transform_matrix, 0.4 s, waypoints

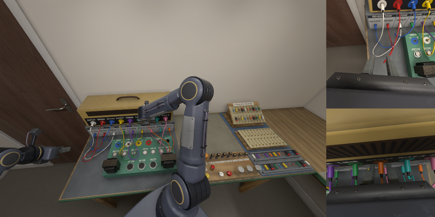R 527 -319 169, 45 -31 -84, -57 -82 0, 28. L 592 157 225, 42 -41 -81, -70 -71 0, 28. Base. Head -40 41. Camera 38 -54 760, 58 -49 -66, -64 -77 0
right matrix: 0.689 -0.570 0.448 0.527 -0.479 -0.822 -0.309 -0.319 0.545 -0.002 -0.839 0.169; gripper: 0.028
left matrix: 0.577 -0.701 0.419 0.592 -0.568 -0.713 -0.411 0.157 0.587 -0.001 -0.809 0.225; gripper: 0.028
base: 0.000 0.000 0.000
head: -0.698 0.715

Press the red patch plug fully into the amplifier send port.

right matrix: 0.689 -0.572 0.444 0.524 -0.482 -0.820 -0.309 -0.319 0.541 -0.001 -0.841 0.173
left matrix: 0.578 -0.700 0.420 0.592 -0.566 -0.715 -0.410 0.157 0.587 -0.001 -0.809 0.225
head: -0.689 0.715
